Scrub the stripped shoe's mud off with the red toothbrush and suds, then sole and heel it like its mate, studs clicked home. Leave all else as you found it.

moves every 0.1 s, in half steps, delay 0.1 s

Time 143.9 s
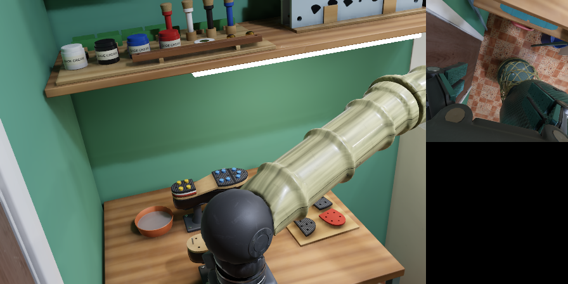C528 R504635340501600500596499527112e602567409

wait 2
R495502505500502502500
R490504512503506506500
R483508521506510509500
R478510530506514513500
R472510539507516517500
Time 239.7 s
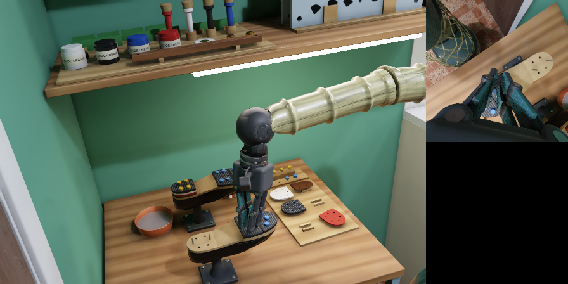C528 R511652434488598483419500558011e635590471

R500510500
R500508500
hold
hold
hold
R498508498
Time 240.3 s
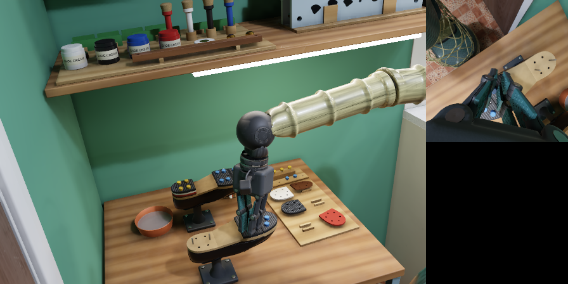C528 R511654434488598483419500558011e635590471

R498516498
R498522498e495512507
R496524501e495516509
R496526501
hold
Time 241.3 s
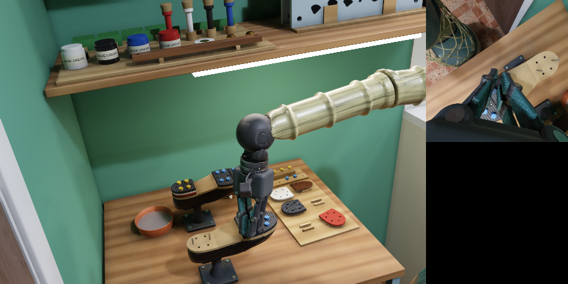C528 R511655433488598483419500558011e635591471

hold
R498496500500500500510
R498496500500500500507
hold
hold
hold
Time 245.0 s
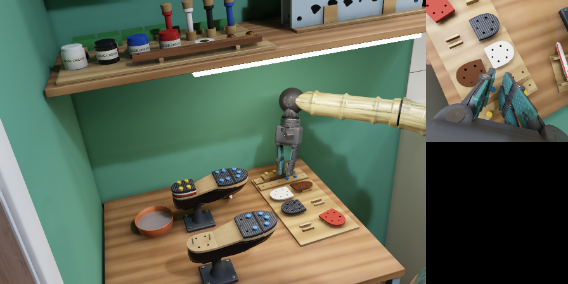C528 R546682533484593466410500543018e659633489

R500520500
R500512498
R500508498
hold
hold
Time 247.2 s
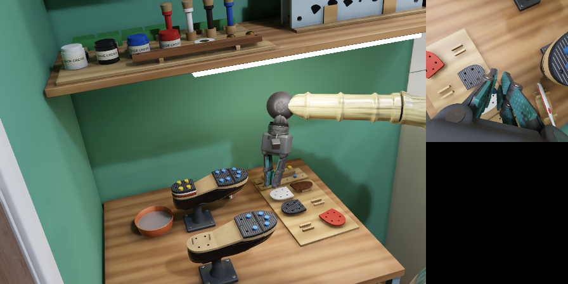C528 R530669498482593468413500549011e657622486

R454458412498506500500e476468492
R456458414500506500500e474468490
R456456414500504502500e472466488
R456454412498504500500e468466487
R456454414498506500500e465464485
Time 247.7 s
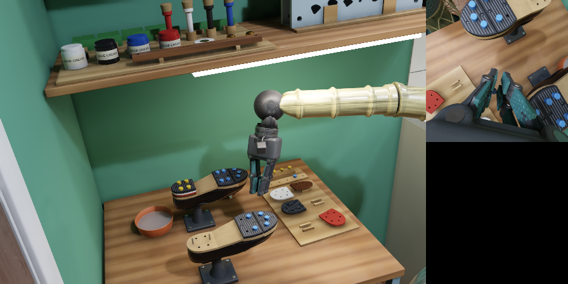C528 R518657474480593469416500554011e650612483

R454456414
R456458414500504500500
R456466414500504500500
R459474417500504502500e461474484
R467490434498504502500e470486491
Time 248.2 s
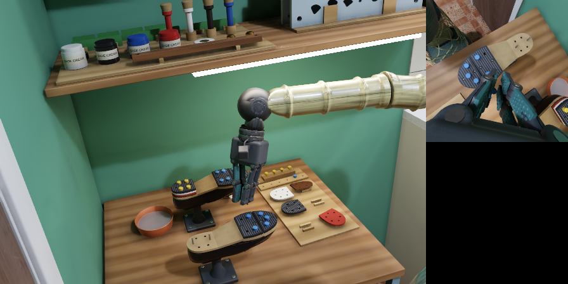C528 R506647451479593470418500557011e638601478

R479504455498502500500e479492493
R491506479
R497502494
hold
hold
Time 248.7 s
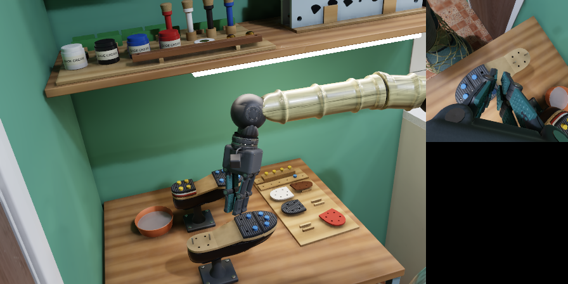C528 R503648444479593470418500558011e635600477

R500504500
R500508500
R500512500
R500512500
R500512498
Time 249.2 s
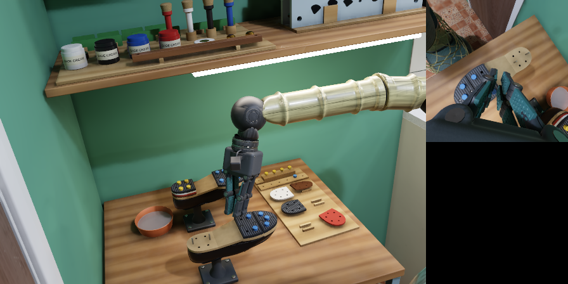C528 R503650445479593470418500558011e635601477

R500512498
R500512500
R500510500
hold
hold
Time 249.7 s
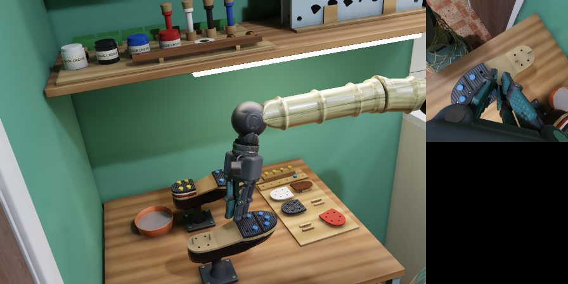C528 R503653444479593470418500558011e635601477

hold
R498508498
R498518498
R498522498
R496522499e497514507
R494522499
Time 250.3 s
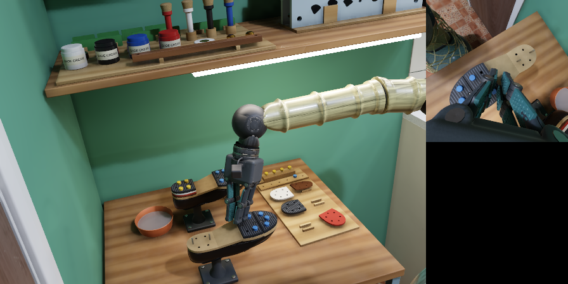C528 R503654444479593470418500558011e635601478

hold
hold
R496510499
R498498500
R498496500
hold
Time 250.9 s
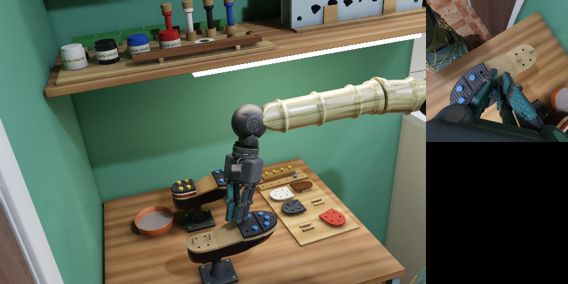C528 R503654444479593470418500558011e635602478

R498496498
hold
R498496498500500502510
R498496498500500502507
R498498500500500500500
hold
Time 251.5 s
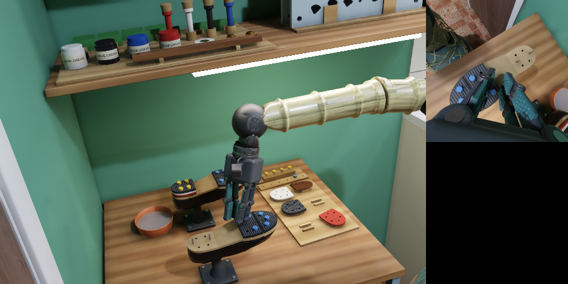C528 R503654444478593470418500558018e635602478

R500500500
hold
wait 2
R500488502
R506474509
R515474532e519502503
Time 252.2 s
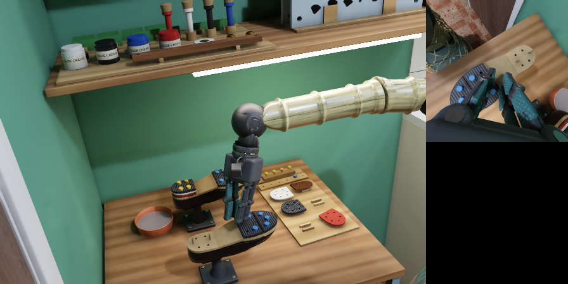C528 R503653444478593470418500558019e635601477

R527484556e530514509
R541498579e543520513
R549506589e549526516
R551514591e549528516
R551522593e547530515
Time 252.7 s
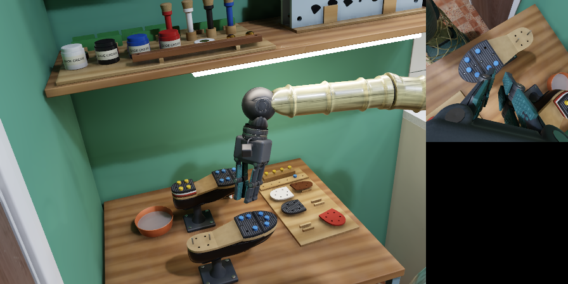C528 R512649461478593470418500558019e645605480

R553528591e547532513
R553534589e544532511
R552536587e540532512
R552540585e538532510
R552544585e534536511
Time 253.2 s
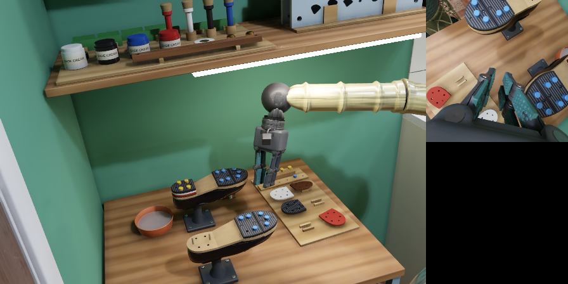C528 R527658488478593469418500558019e660616484

R550542583
R550542583
R550544583
R550544587e520536509
R548542588e515534508
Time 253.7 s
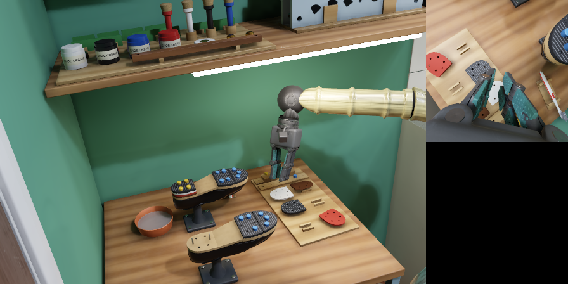C528 R541670512478593470418500558019e667625487

R544538586e507530507
R541530583e503524506
R531522566e499516504
R521514545e493510505
R510504523e496506503
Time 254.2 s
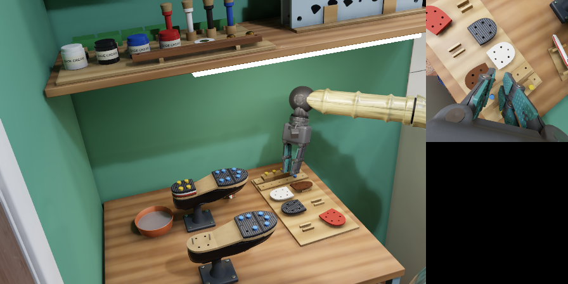C528 R552679532478593469418500558019e668631488

hold
hold
hold
R500512500
R500522500
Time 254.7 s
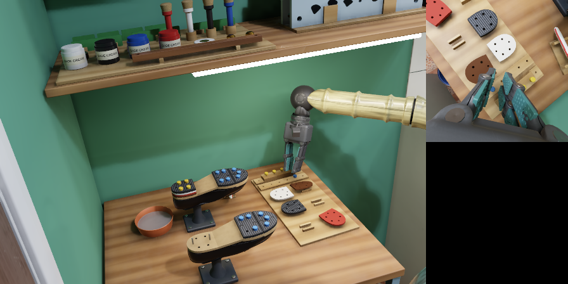C528 R553679535478593470418500558019e668632488

R500524500
R500518500
R500512498
R500508498
R500504500
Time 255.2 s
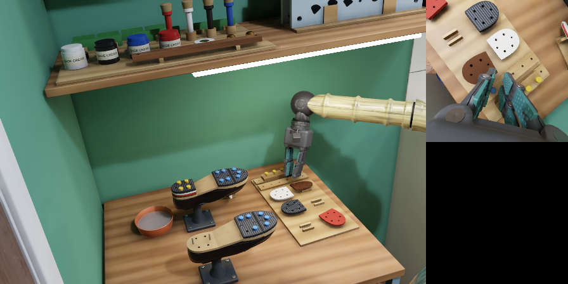C528 R553685535478593470418500558018e668634489

hold
R498500500500500500482
hold
hold
hold
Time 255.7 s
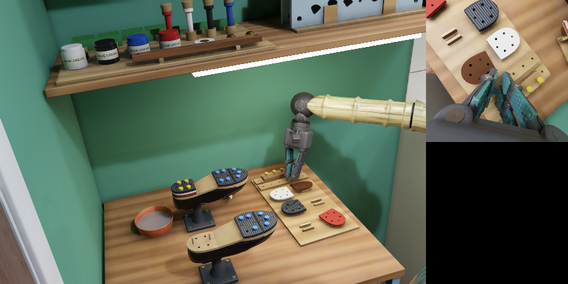C528 R553685535478593470418500558011e668634489

hold
hold
R500484498
R497470492
R487466472
R477472447e505486495
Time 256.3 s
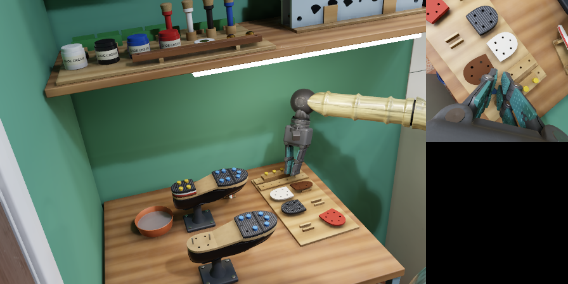C528 R552680533478593470418499558011e668631488

R470470426e507484495
R466466410e505476493
R462462403e501470492
R460462403e497472492
R462460403e493472493
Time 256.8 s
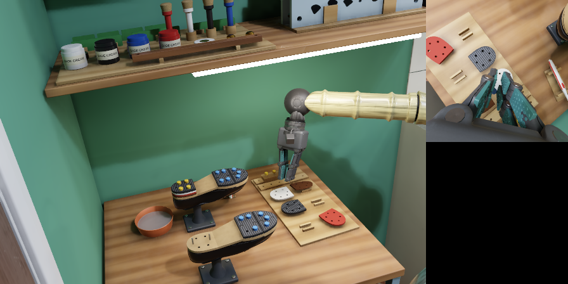C528 R543671509478593471418499558011e669624486

R462458403e489468492
R463456405e484466490
R463456405e482466491
R465456404e478464489
R463456405e476462488
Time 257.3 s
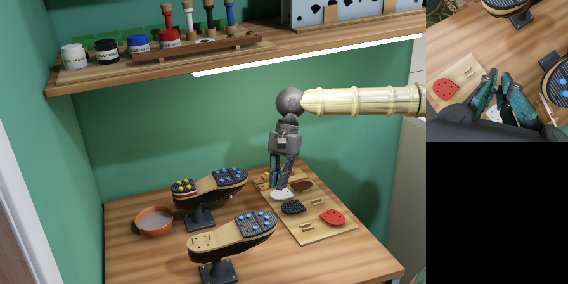C528 R533660482479593470418500558011e665614483

R463454405e472462488
R463456407e468462487
R461456407e463462486
R459458405e459462484
R455462406e453462483
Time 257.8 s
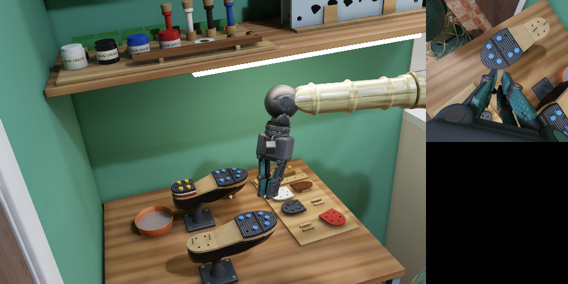C528 R522648456479593470418500558011e655603479

R451470407e445464482
R446486413e441472485
R441502422e437480488
R451516445e446492492
R464522467e461502496
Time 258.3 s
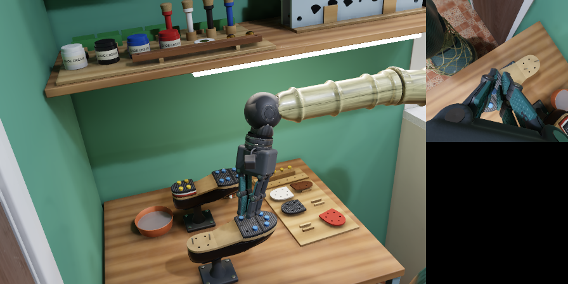C528 R508646434479593470418500558011e639596475

R482514487
R493504497
hold
hold
R500506500
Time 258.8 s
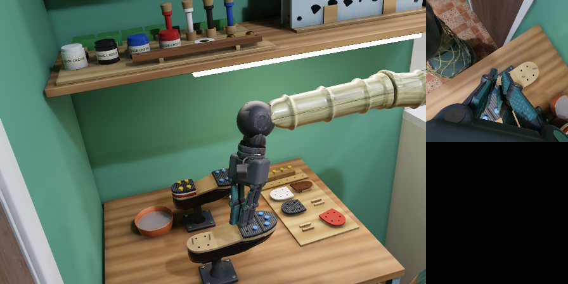C528 R506648433478593470418500558011e637596475

R502510500
R502512500
R500512500
R500514500
R500512500
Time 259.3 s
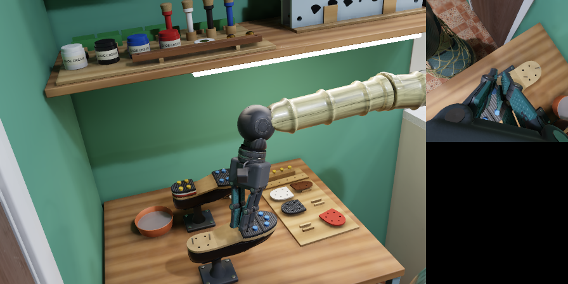C528 R506651433479593470418500558011e637597475

R500510500
R500510498
hold
hold
hold
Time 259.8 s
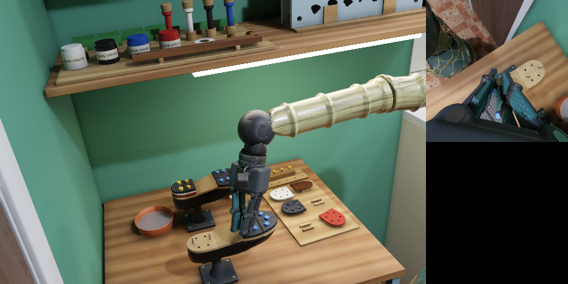C528 R506653433479593470418500558011e637598476

R498508498
R496516499
R497522496
R495526495e495516509
hold
R493524495
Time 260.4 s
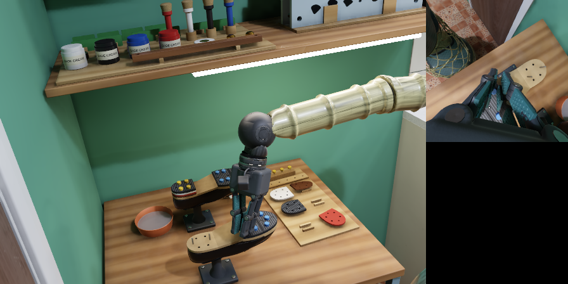C528 R506655432479593471419499558011e636598476

hold
hold
R495510497
R498498498
R498496500
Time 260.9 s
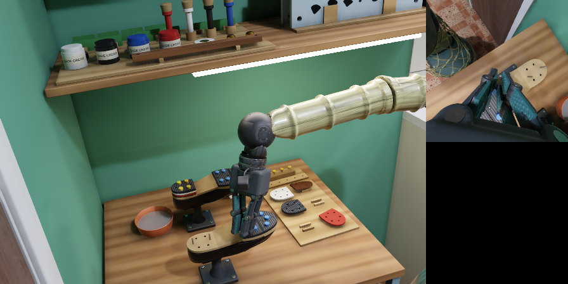C528 R506655433479593470419500558011e636598476

hold
R498496498
hold
R498496498500500500510
R498496498500500500508
hold
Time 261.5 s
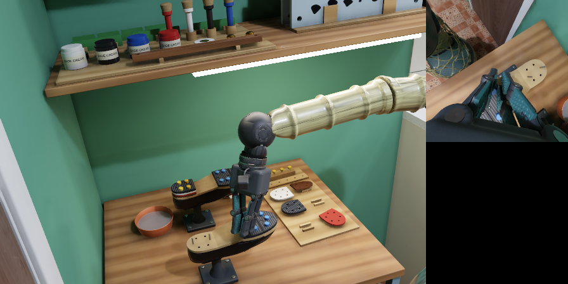C528 R506654432479593470418500558021e636598476

hold
hold
hold
hold
hold
R500486502500502500500
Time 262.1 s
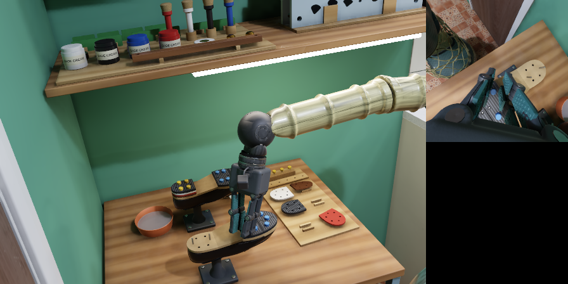C528 R506654432479593470418500558019e636598476

R503476508498506498500
R512476526496518490500
R524486551494532485500e523486494
R536496571493544479500e534488497
R544504586492554475500
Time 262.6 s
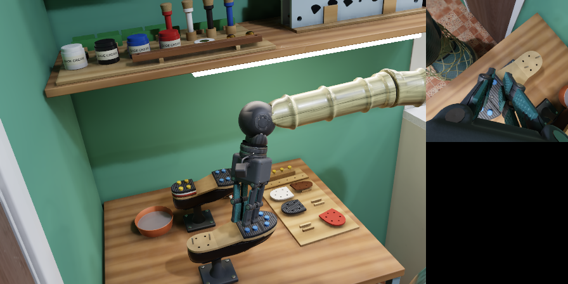C528 R510650440481593470431509571019e642594474

R546512588492556473500
R546516588492556473540
R548524588494556473540e527490494
R548528588496556474540
R548530586496556474538
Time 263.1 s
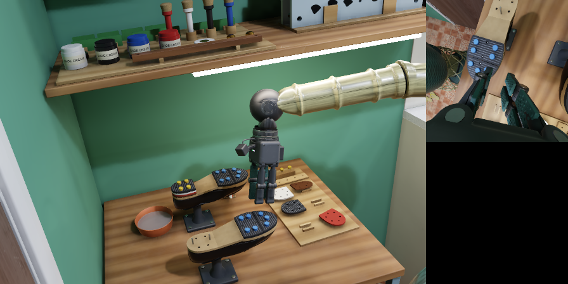C528 R521653462488595471475526593040e649591472

R546532584496556474500
R546536584498556474500e507492495
R548538584500556474500e504496497
R548538584500556474500
R547538582500554476500
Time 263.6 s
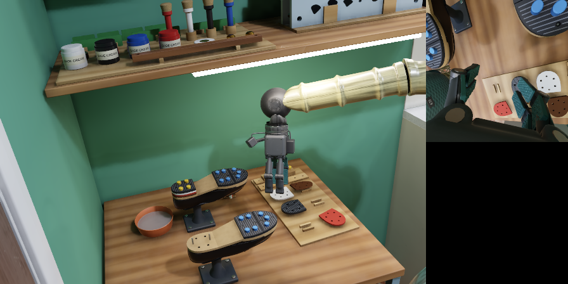C528 R536663489496596472539528588078e652589471

R547538582502554475500
R547540582504554475500e488500500
R545538582504554475500e486506504
R545538582504554477500
R543534580505550479500
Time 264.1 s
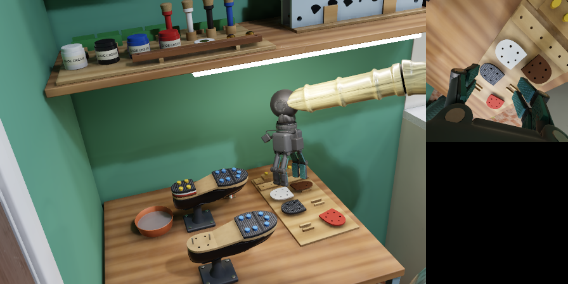C528 R549674512503596473582513555078e649589471

R540528575505546479500
R532520560505538483500
R523512543506526489500
R512506522503512493500
hold
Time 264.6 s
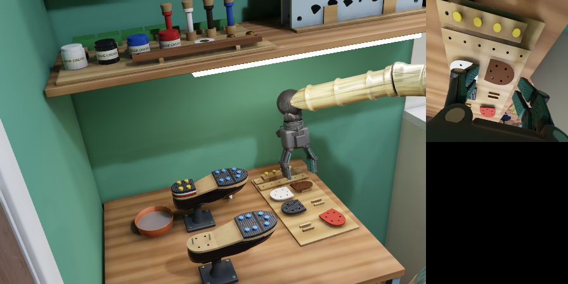C528 R558680528508596474597498523078e645591472

R498500498502500500500
hold
hold
R501518496e507508505
R505534491502500500500e509510507
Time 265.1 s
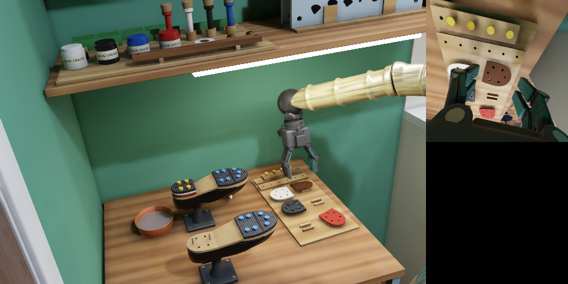C528 R558680528508596475597498522078e645591472

R506536489e507506505
R502530489502500500500e503506504
R501522494
R502514498
R502504500
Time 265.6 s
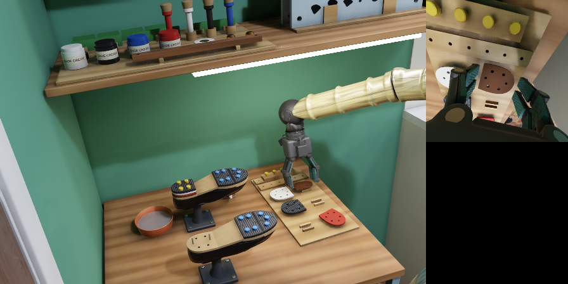C528 R559688526508597476597497522078e646593473

R500500498
R500500498500500500486
R500500500
hold
hold
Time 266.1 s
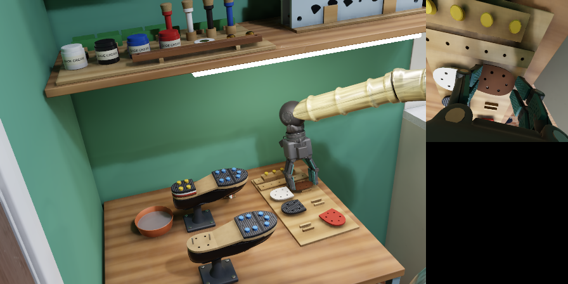C528 R559689526508597476597497522068e646593473

hold
R500498500500500500495
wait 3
R498486498500498500500
R495472493500494502500
R486462476501480506500
R477460459499464508500
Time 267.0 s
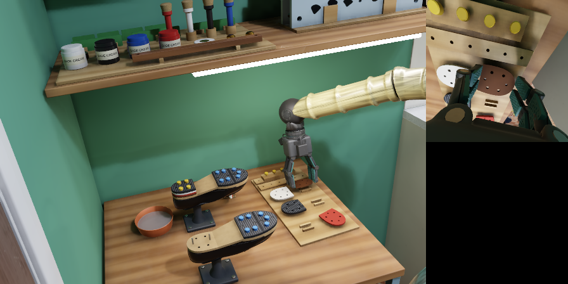C528 R558685525508597477596498526068e647590472

R466454441500450512500e515484490
R458450428498440514500e519484489
R455450420499434516500e513484490
R453452418499434516500e507486491
R452454416500434514500e503490491
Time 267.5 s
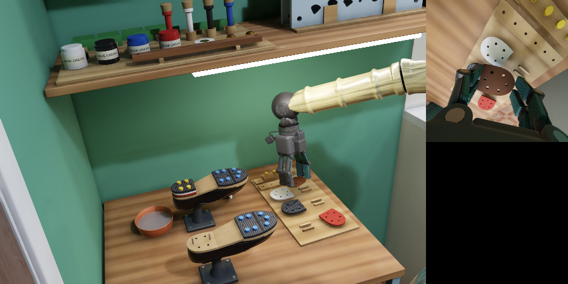C528 R548672506507598481569509572068e650585468

R452454416500434514500e497492494
R450456417500432514500e491494497
R449458419500432512500e486496498
R448462417500434512500e479498497
R446464417500434512500e473500498
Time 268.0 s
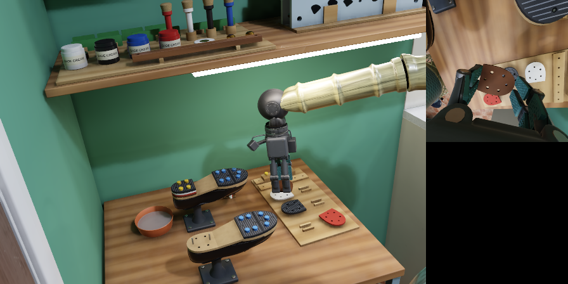C528 R535660484506599487510513599068e647583467

R446466415500432510500e467502499
R444466418500432510500e462502500
R442470418502432510500e458504501
R440474416502432510500e451506500
R438478417501432508500e443508499
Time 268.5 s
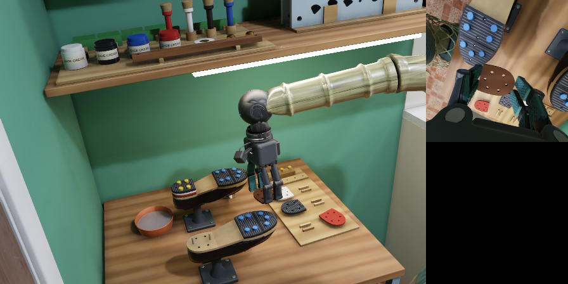C528 R520651460504600491447510584068e636583466

R437482419503432508500e439510498
R435488419503432508500e433512497
R433494420503432506500e426516493
R429502424503432506500e422520492
R426510427503432506500e418524491
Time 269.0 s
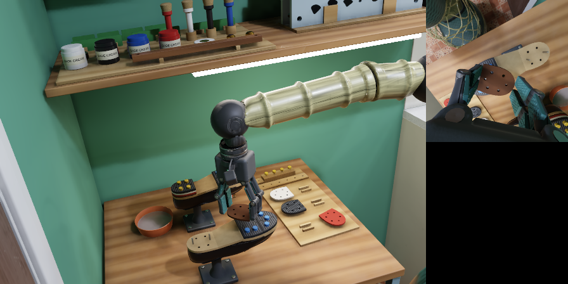C528 R502648438503600496406504534068e616587464

R427516435503434506500e417528489
R430524440503438504500e421532488
R444522456503450504500e438528490
R461518472503466504500e458520492
R482510487502484502500e479510497
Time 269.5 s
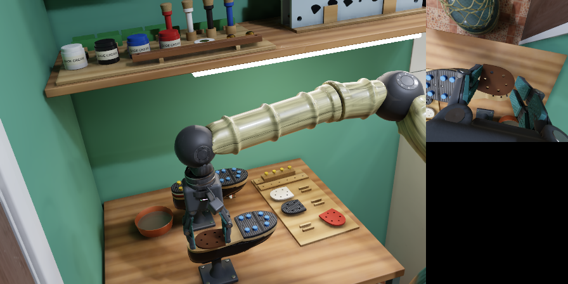C528 R484653423501600500402501479068e597594461

hold
hold
hold
hold
R495498521500498500500
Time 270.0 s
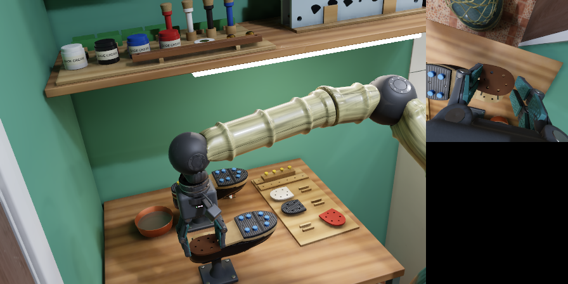C528 R482654422500600501403500475068e597594461

R488500542
R486504553
R488508551e500520512
R492510538
R496512523
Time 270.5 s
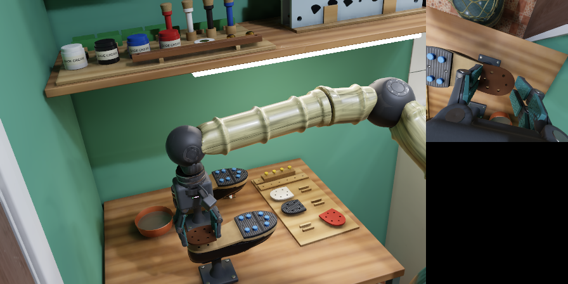C528 R480655433500600500403500474068e596598464

R497510509
R498508502
R500508500
R500506500
R500504500
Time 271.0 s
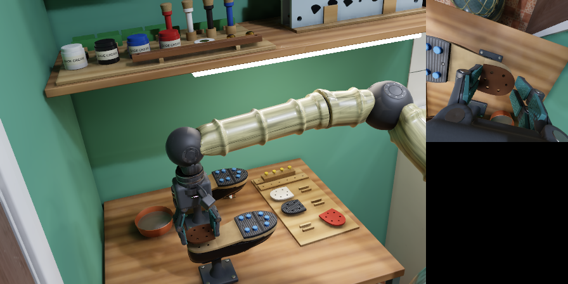C528 R479657435500600501403500474068e596599464

R500504498
R500508498
R500510498
R500512498
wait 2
R500506500
R500502500
R500500500
R502500500
R502502498
hold
R498502498
